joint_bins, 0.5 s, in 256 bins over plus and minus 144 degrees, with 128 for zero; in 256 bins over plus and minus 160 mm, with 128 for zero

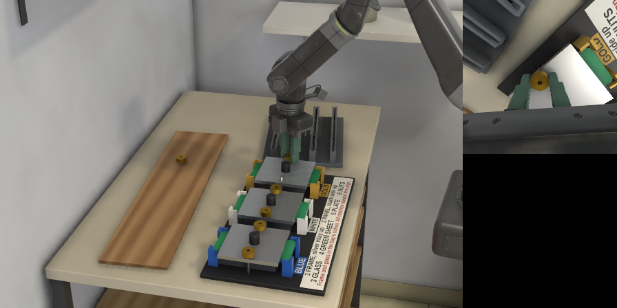R joints -2 45 91 0 43 -57, 546 -47 67, 0 0 -100, -86 52 0, 26. Torso joints 469. Base. Camera 17 1526 948, 35 -81 -47, -92 -39 -2

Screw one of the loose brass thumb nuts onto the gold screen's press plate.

128 128 128 128 128 179 0 128 128 128 128
